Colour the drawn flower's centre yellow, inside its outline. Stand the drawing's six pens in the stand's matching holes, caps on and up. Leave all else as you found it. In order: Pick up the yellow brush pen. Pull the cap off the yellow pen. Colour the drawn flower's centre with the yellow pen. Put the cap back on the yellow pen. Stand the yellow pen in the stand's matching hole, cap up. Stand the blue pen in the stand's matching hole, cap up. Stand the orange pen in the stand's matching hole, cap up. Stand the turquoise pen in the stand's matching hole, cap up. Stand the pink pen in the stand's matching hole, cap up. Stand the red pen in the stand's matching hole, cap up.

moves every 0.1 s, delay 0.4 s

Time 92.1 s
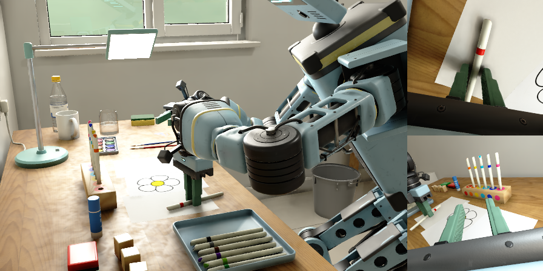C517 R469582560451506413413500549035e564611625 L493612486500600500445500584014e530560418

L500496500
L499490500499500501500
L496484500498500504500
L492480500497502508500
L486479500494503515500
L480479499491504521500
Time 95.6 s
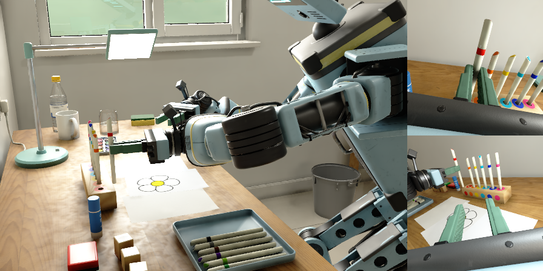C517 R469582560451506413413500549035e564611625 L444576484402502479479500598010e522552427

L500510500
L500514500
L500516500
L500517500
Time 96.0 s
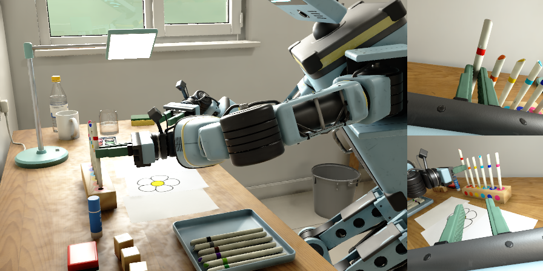C517 R469582560451506413413500549035e564610625 L437578483402503480480500598010e521552428

L500513500
L501507500
L500503500
L500501500
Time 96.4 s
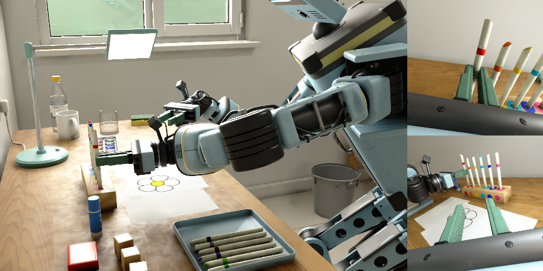C517 R469582560451506413413500549035e564610625 L437583483402503480480500598010e521555428

hold
hold
L500500500500500500514
hold
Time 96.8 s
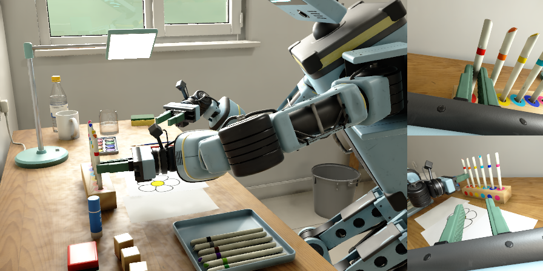C517 R469582560451506413413500549035e564610625 L437587483402503480480500598010e521557429

hold
hold
L501500500
L505499501
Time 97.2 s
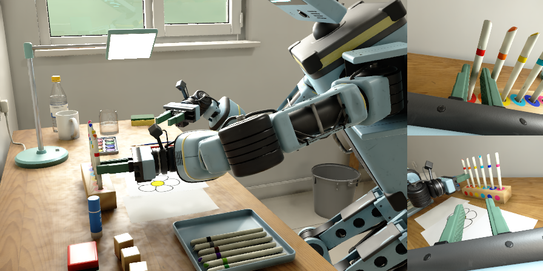C517 R469582560451506413413500549035e564610625 L437587483402503480480500598024e521557429

L510498502500500500510
L519497504500500498500e501496496
L527496505501500495519e502494494
L533494507502500491500e504492491
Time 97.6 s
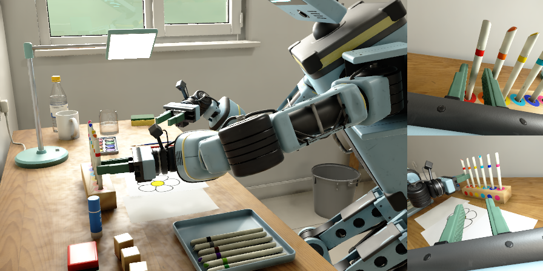C517 R469582560451506413413500549035e564610625 L437587483402503480480500598024e521557429

L535492508502499487505e503490493
L535492507502499485500
L533493507503500485500
L525495505503500488500
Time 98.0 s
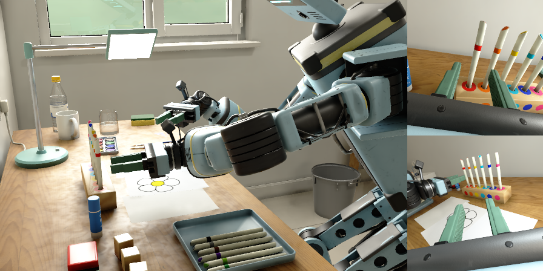C517 R469582560451506413413500549035e563611625 L447586485402509480480500598045e522556427

L516497504502500492500
L508499502
hold
hold
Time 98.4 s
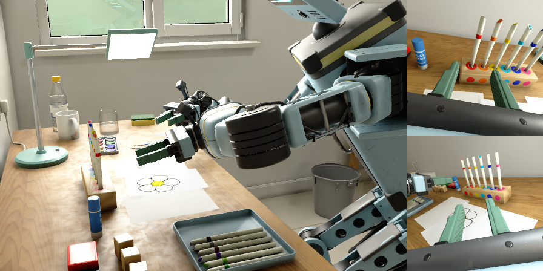C517 R469582560451506413413500549035e564611625 L461583488406529480480500598050e523552424

hold
hold
hold
hold
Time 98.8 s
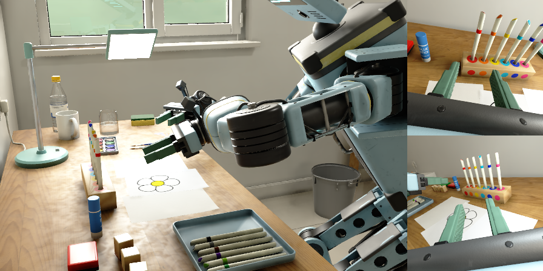C517 R469582560451506413413500549035e564611625 L465582488408534481480500598050e524551424

hold
hold
hold
hold
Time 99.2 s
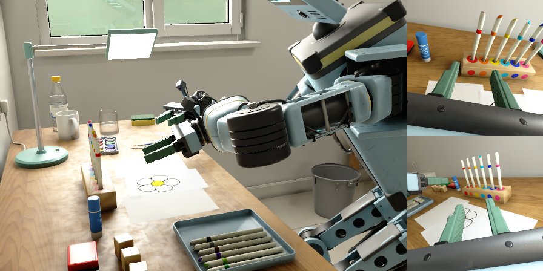C517 R469582560451506413413500549035e564611625 L464582488408534481479500598050e524551424

hold
hold
hold
hold
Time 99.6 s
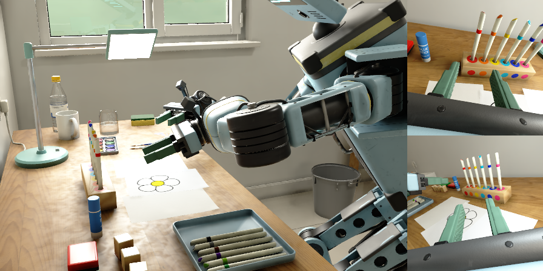C517 R469582560451506413413500549035e564611625 L464582488408534481479500598050e524551424

done
